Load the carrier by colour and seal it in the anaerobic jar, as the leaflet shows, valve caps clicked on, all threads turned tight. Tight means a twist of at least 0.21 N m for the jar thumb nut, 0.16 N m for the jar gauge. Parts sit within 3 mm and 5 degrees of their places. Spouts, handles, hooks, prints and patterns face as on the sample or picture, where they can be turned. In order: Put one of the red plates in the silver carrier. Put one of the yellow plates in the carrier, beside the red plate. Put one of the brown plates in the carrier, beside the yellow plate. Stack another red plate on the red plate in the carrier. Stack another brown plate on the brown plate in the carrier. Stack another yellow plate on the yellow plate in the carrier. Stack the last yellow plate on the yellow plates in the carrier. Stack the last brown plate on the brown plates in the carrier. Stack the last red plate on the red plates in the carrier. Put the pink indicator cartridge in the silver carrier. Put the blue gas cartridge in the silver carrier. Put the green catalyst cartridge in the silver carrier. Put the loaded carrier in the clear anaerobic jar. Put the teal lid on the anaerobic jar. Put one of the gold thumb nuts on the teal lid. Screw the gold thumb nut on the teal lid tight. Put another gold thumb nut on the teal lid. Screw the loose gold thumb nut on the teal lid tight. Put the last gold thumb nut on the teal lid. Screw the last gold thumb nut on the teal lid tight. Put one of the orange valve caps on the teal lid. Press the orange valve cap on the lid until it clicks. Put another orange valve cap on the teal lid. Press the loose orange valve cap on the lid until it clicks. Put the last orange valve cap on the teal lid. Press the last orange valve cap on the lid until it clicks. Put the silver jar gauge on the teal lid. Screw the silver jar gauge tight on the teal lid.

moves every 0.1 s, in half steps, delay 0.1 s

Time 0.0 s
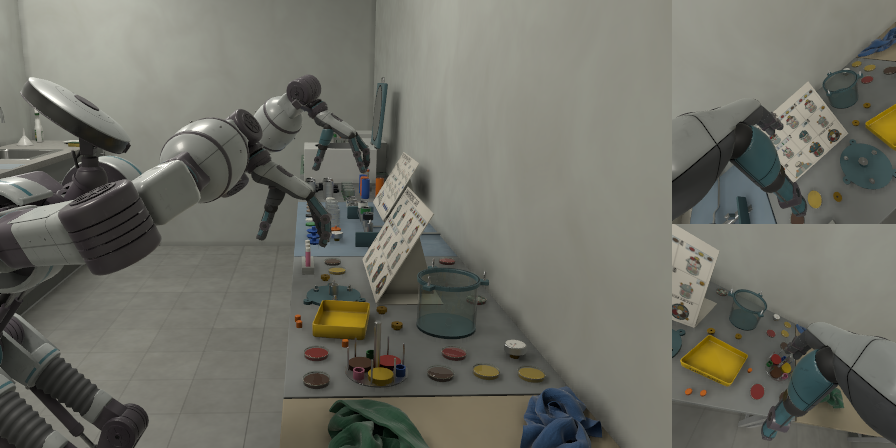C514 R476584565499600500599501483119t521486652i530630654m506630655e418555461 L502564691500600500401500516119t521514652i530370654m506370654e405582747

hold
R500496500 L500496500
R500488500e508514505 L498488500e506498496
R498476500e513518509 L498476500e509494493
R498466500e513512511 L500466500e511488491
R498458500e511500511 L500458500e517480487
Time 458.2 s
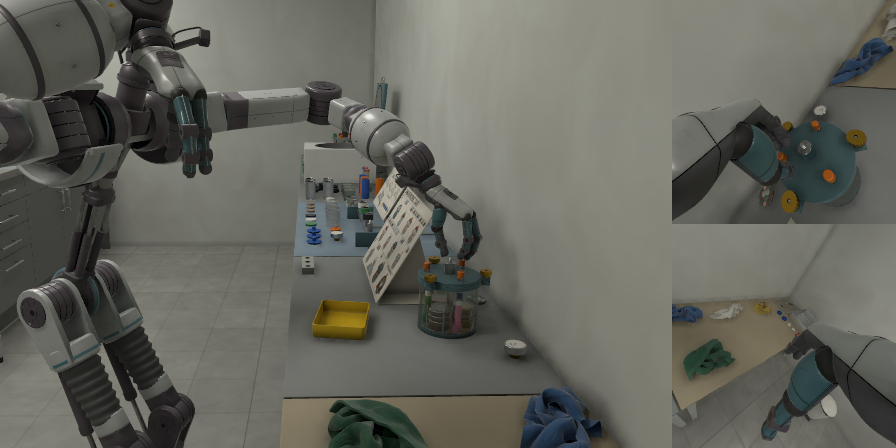C514 R443529474499600500552501414119t521486652i530630654m506630655e348516426 L577603611502600499409502542033t521465653i534419655m510405662e489515712

L524472448500464502500t500502500i500498500m499511494
L528488446500462500500t500501500i500499500m499512494
L532506447502464500500t500505500i500495500m500502497
L532516447502464500500t500502500i500498500m500501499e539500417
L530522447500464500500t500504500i500496500m500497500e537502415
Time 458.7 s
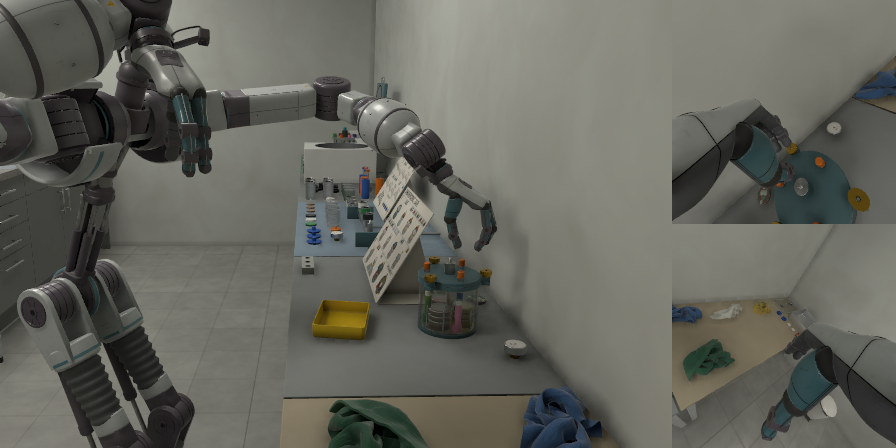C514 R443529474499600500552501414119t521486652i530630654m506630655e348515426 L584598598501600499401501512032t521468653i534416655m509416655e498514695

L530526447500464500500t501502500i500499500m500499500e535508411
L528536448500464500500t501505500i500496500m500495500e535522407
L530542445502462500500t500501500i500499500m500499500e530526401
L530560447502462500500t500504500i500496500m500496500e528536397
L532572447500464500500t500501500i500499500m500499500e523544394
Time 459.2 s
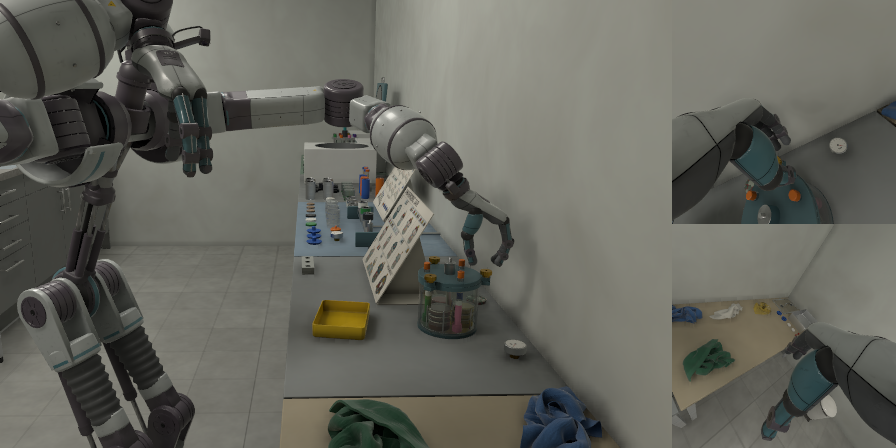C514 R443529474499600500552501414119t521486652i530630654m506630655e348516426 L591606585500600500402500479039t521472653i534412655m509412655e506519671

L530582449500464500500t500504500i500496500m500496500e517556390
L530582447500464498500t500501500i500499500m500499500e512560383
L528584448502464498500t500504500i500496500m500496500
L528588448502464498500t500501500i500499500m500499500
L528578450502466498500t500504500i500496500m500496500
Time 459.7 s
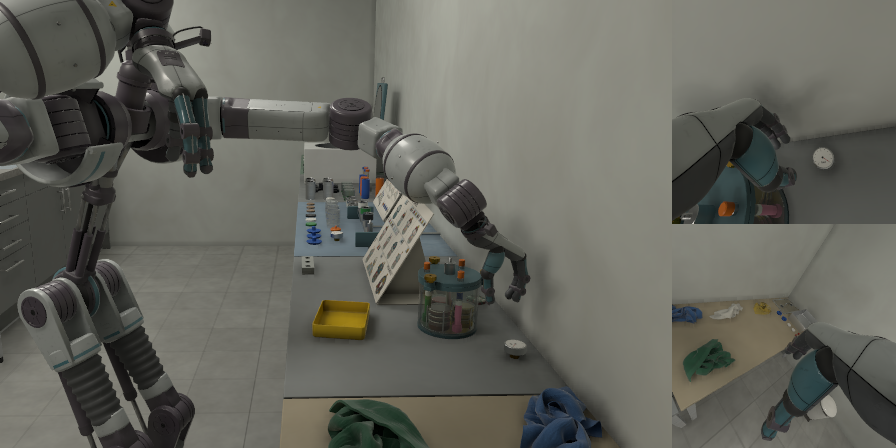C514 R443529474499600500552501414119t521486652i530630654m506630655e349516426 L599626572500600499414499449047t521476653i534408655m509408655e508535641

L526570456500470498500t500501500i500499500m500499500
L517554468500476498500t500504500i500496500m500496500
L510538481502484498500t500505500i500496500m500496500
L505518492502492498500
hold
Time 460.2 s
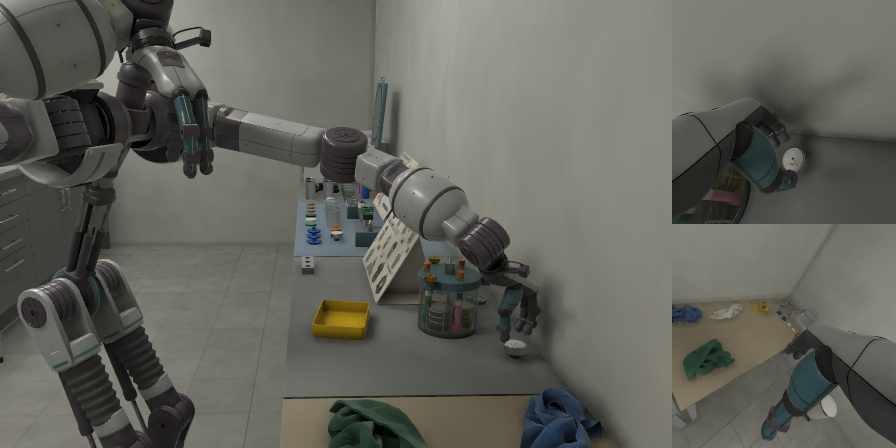C514 R443529474499600500552501414119t521486652i530630654m506630655e348516426 L604639563500600500427500431057t521481653i534403655m510403655e503548618

hold
hold
hold
hold
hold
hold
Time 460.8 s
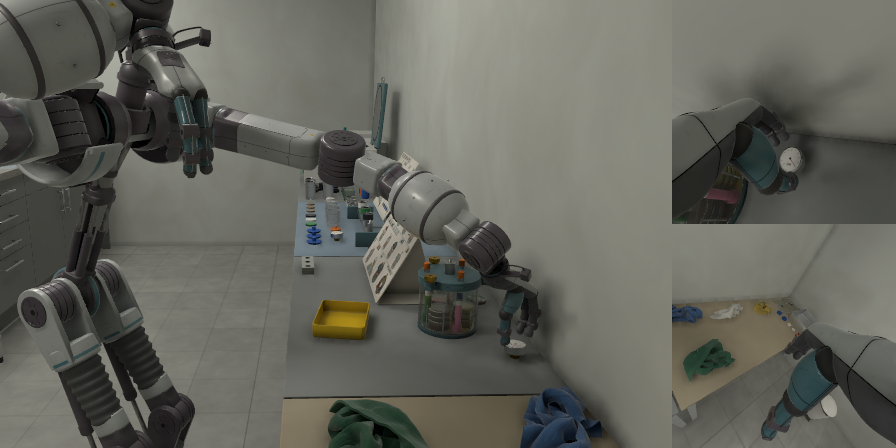C514 R443529474499600500552501414119t521486652i530630654m506630655e348516426 L604640563501600500427500431060t521482653i534402655m510402655e503548618

L504516498
L506530496
L502538496
L502530498
L500518500
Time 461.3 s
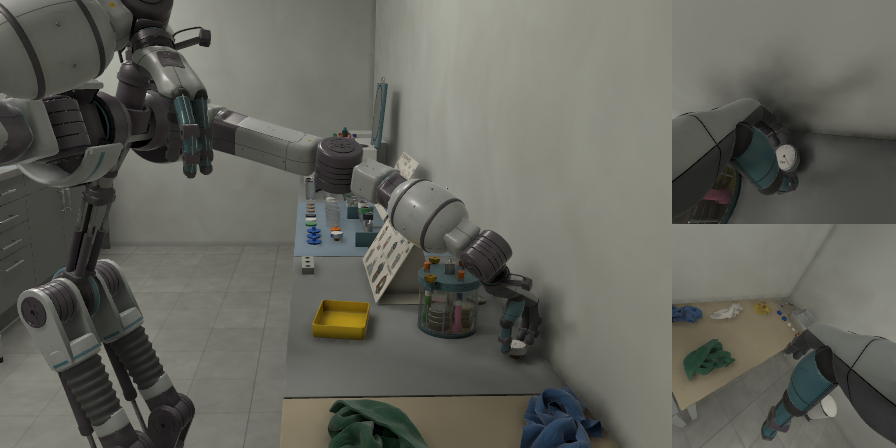C514 R443529474499600500552501414119t521486652i530630654m506630655e348516426 L605646562500600500427500431060t521482653i534402655m510402655e501553614

hold
hold
Lt500497500i500502500m500502500
Lt500493500i500505500m500506500
Li500505500
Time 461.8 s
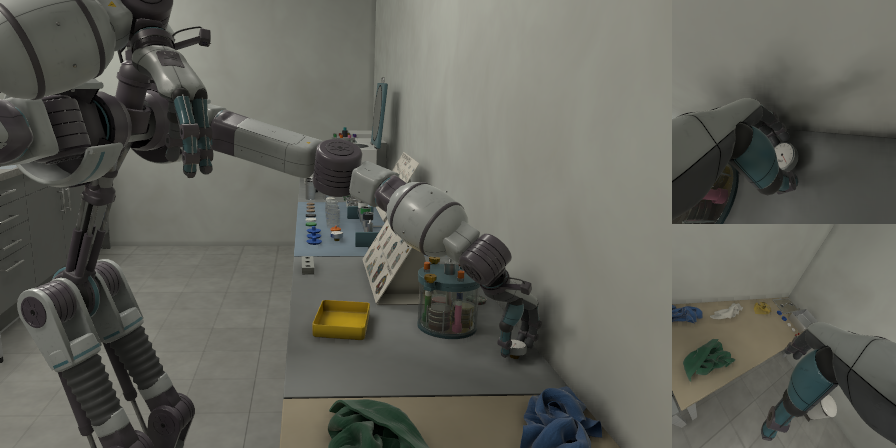C514 R443529474499600500552501414119t521486652i530630654m506630655e348516426 L605647562501600500427500431055t521479653i534404655m510404655e501554614

Li500505500m500506500
Lt500496500i500506500m500506500
Li500506500m500506500
Lt500501500i500506500m500500499
Li500502500
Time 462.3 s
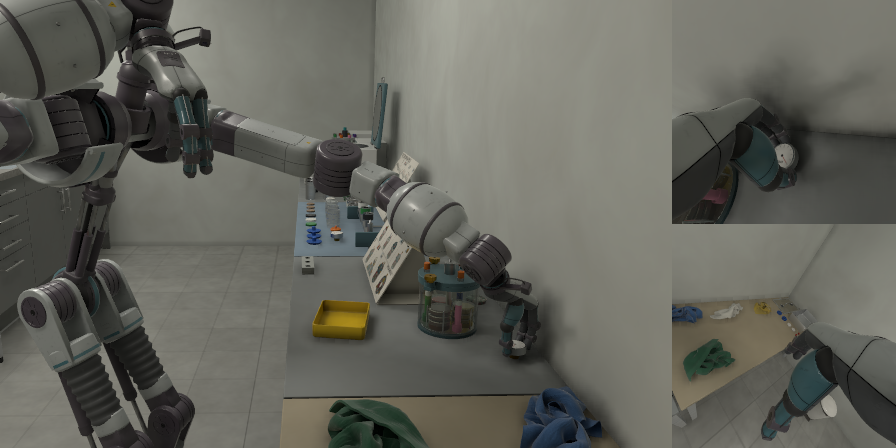C514 R443529474499600500552501414119t521486652i530630654m506630655e348516426 L605647563501600500427501431044t521476653i534412655m510410655e501554614

Lt501493499i499502499m499504499
Lt501485498i499505499m499508499
Lt502481497i499507498m499510498
hold
Li499509498m500509497
